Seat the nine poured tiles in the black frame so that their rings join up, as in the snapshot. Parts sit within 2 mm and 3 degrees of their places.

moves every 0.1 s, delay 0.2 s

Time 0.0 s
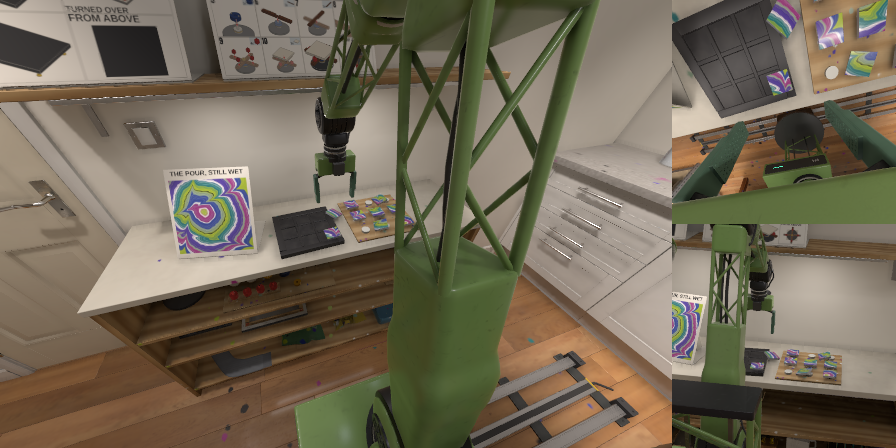C539 R500601406500600500596500529104e526472315

hold
B500503498
B500510492
B500520483
B500530475
B499539468
B498547461
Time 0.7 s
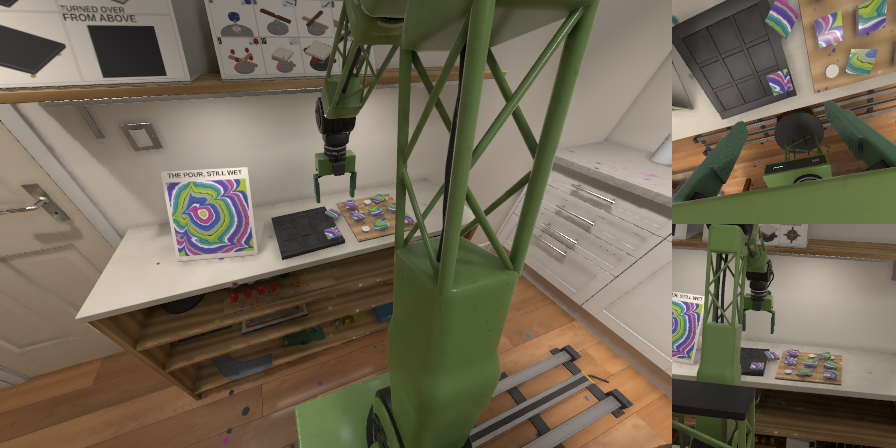C539 R500601406500600500596500529104e527472315

B496554455
B494559451
B491563448
B488566446
B486566445
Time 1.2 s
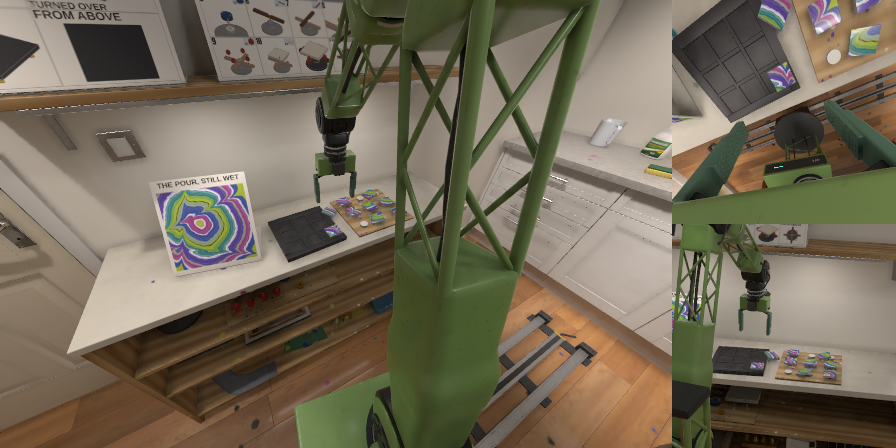C539 R500601406500600500596500529104e526472314

B484565445
B481561447
B480556451
B481550456
B481543461
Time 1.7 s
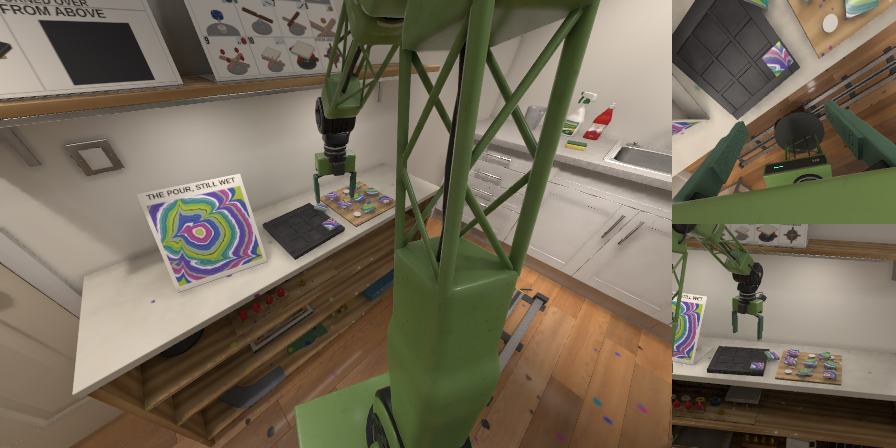C539 R500601406500600500596500529104e527472317

B483535467
B487527475
B490517483
B494508491
hold
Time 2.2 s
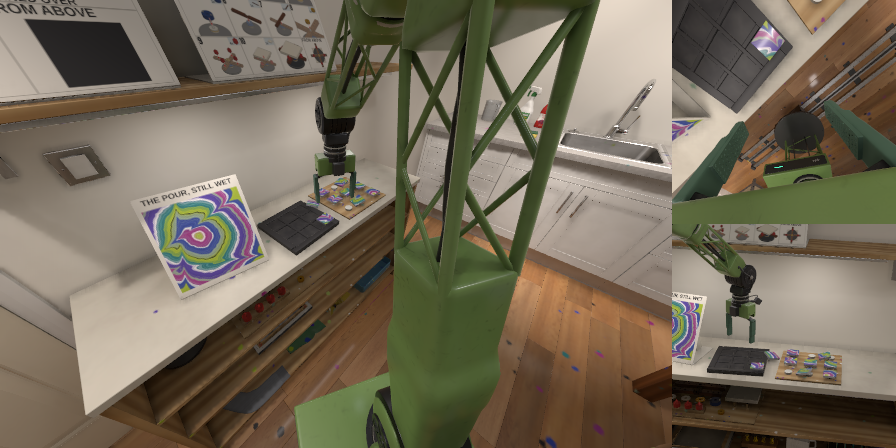C539 R500601406500600500596500529104e526472315

hold
hold
hold
hold
hold
R500501500e499496503
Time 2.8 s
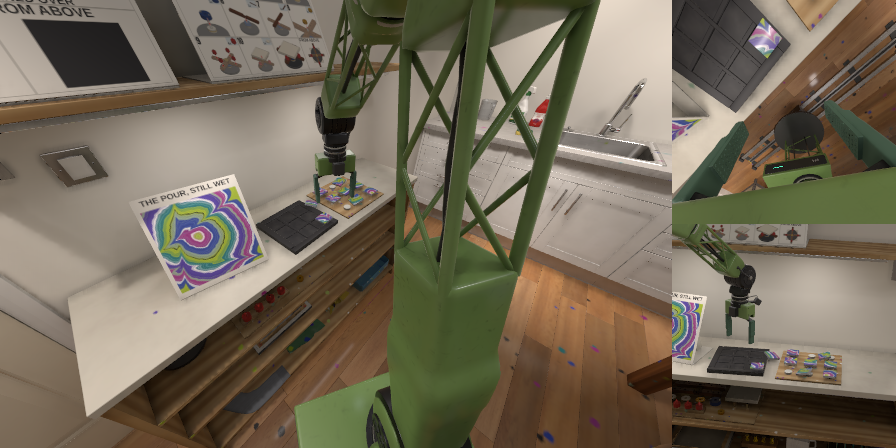C539 R500601406500600500596500529104e526472315

Re498491507
Re497487509
Re497486510
Re497486510
R500500500e497487509
R500499500e498489508
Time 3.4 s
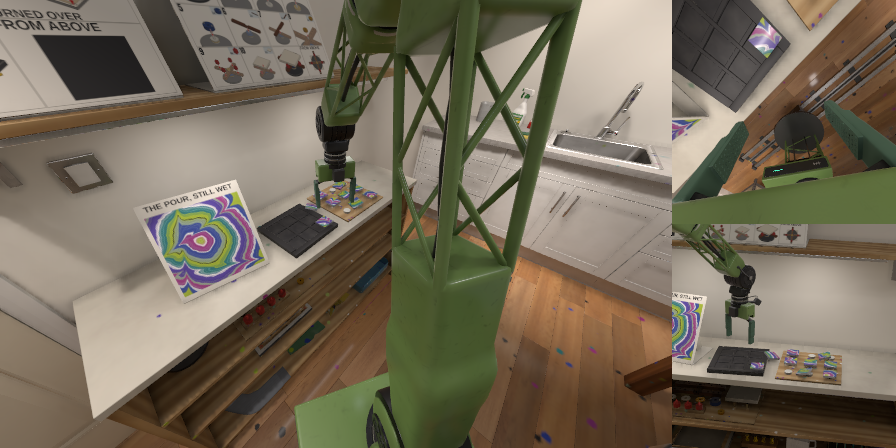C539 R500607406500600500596500529104e525473318

Re499493505
hold
hold
hold
hold
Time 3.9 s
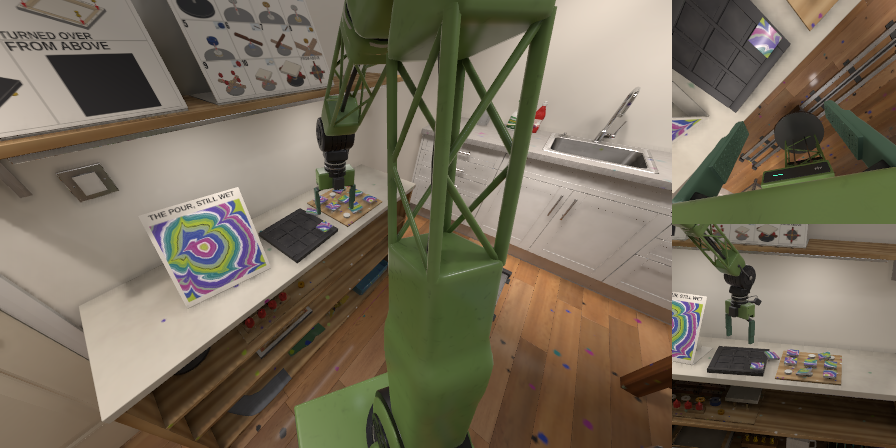C539 R500612406500600500596500529104e524474322

hold
R499503503500503500500
R497509508500508500500
R492522518500518500500
R488533528500528500468
R485542536500535500500
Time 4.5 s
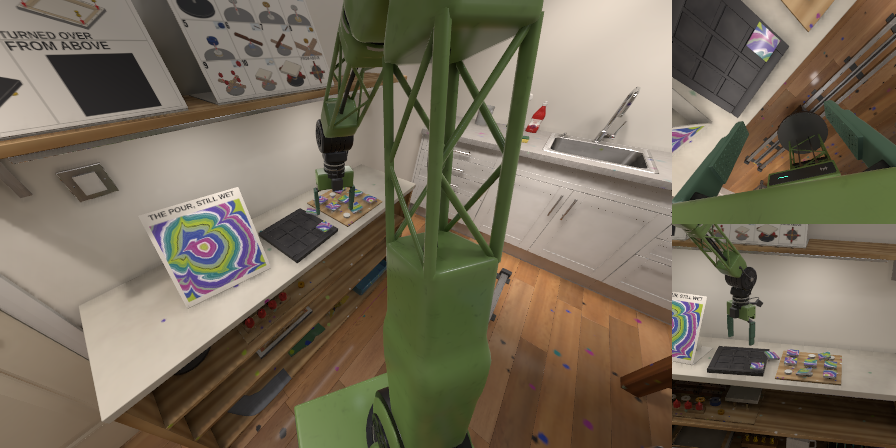C539 R498617410500600500599500515104e522476328

R484546538500539500500
R484548538500539500500
R485548535501536500500
R489538526501527500500
R493526516501517500500
